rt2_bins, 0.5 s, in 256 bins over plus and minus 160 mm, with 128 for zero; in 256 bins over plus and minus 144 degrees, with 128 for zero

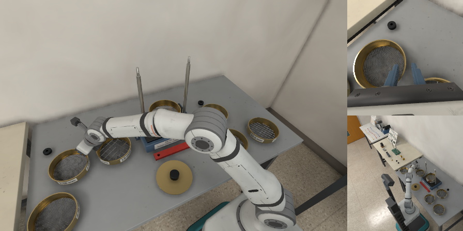R 648 492 830, 47 39 -79, 64 -77 0, 30. Base. Camera 68 422 1489, 59 -40 -70, -53 -85 3

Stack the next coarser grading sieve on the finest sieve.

0 146 143 98 128 128 128 186 128 128 128
